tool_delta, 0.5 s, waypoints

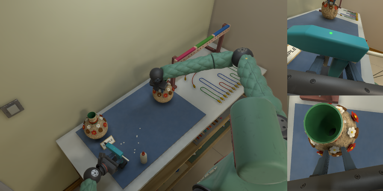R 72 1148 1056, 13 96 25, 89 0 -46, 31. L -180 1185 591, 57 37 73, 79 -2 -61, 46. Base. Camera 2083, -3 75 66, 100 4 0

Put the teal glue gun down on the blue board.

R499500497 L488500505500500501499 B500500500
